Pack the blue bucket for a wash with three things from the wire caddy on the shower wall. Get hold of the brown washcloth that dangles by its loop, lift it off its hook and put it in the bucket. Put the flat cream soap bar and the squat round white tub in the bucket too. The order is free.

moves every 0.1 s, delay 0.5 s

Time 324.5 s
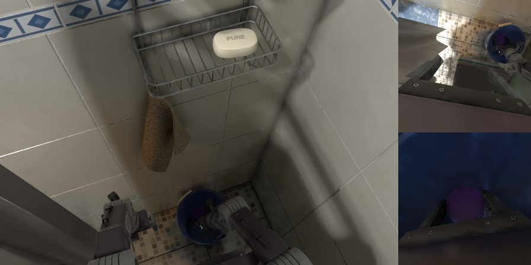C563 R500896347462587532577510563084e530773318 L450777303500600500594500533110e463663261

R501503500e499505500 L500504499e500505500
R500504500e499506500 L501505499e500506500
R500504500e499505500 L501505499e500506500
R500503500e499505500 L500504500e500505500
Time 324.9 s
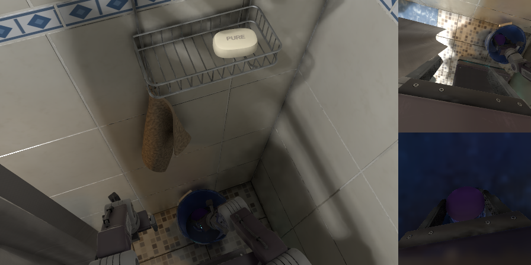C563 R500898347462587532577510563084e530775318 L450779303500600500594500533110e463665261

R500503500e499504500 L500504500e500505500
R500503500e499504500 L500504500e500505500
R501502500e499504500 L500503499e500504500
R501502500e499503500 L500503499e500503500
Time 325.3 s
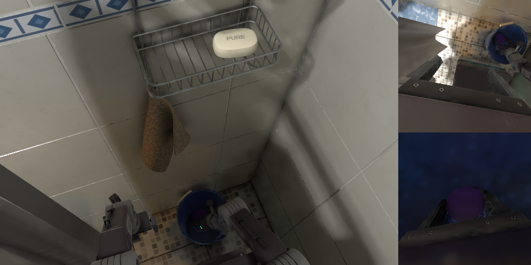C563 R500900347462587532577510563084e530778318 L450782303500600500594500533110e463667261

R500502500e499503500 L501503499e500503500
R500501500e499503500 L501502500e500503500
R500500500e499502500 L500501500e500503500
R500500500e499502500 L500501499e500502500
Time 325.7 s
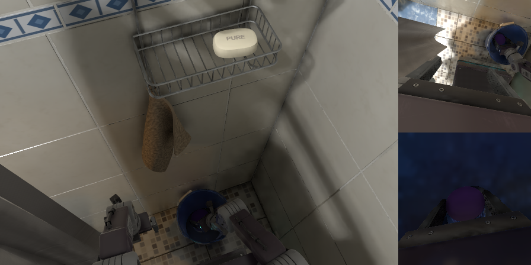C563 R500902347462587532577510563084e530780318 L450784303500600500594500533110e463669261

R500500500e499502500 L500501499e500502500
hold
hold
hold
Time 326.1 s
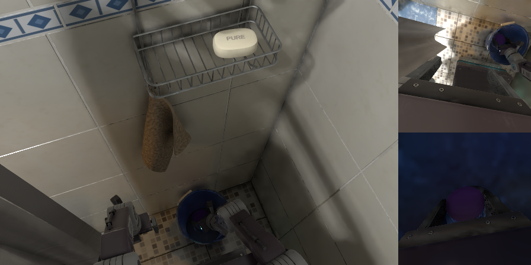C563 R500903347462587532577510563084e530781318 L450785303500600500594500533110e463671261

R500499500500500500516
hold
hold
R501500499
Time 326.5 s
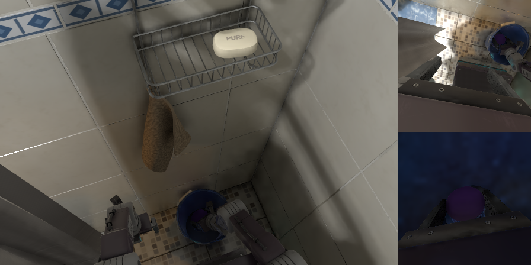C563 R500904347462587532577510563084e530782318 L450786303500600500594500533110e463671261

R501497499
R500487499500501501500
R500476500499503501500
R500467500498504502500
R499461500498504502500
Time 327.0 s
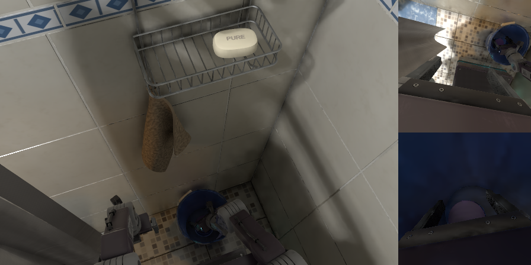C563 R500904347462587532577510563100e530782318 L450786303500600500594500533110e463671261

R499456500498504502500
R500453500499503502500
R500452500499503501500
R500455501499503501500
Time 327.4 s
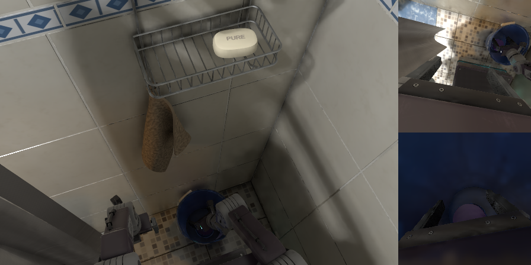C563 R500897347462587533579512560100e528776321 L450786303500600500594500533110e463671261

R499461501
R500468500500502500500
R500476500
R499485500
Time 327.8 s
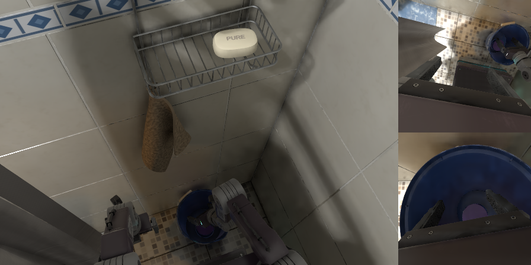C563 R500878347461586533582515556100e524759328 L450786303500600500594500533110e463671261

R500493500
hold
R500499500
hold
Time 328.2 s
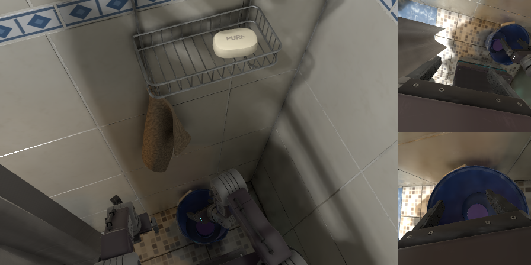C563 R500863347462586534583516553100e522742330 L450786303500600500594500533110e463671261

R500498499
R500495499e500496500 L501496499e500496500
R500490500e500491500 L501490499e500491500
R500485500e500486500 L500484500e500485500
R500480500e500481500 L500480500e500481500
R500476500e500476500 L500476500e500478498
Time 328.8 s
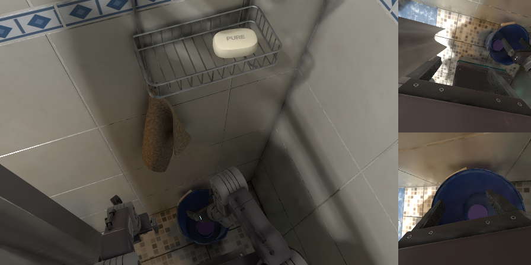C563 R500860347462586534583516553100e522738330 L450786303500600500594500533110e463671261

R500473500e500474500 L500473499e501478497
R500476500e500477500 L500476499e500478498
R500477500e500478500 L500477500e500479499
R500479499e500480500 L501479500e500480501
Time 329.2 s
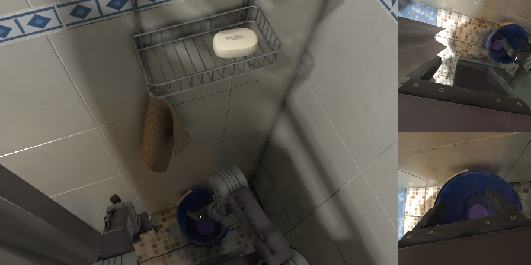C563 R500856347462586534583516553100e522734330 L450782303500600500594500533110e463668261

R500479499e500480500 L501479499e500479500
R500479500e500480500 L500479499e500479500
R500479500e500480500 L500479499e500480500
R501480500e500481500 L501480499e500480501
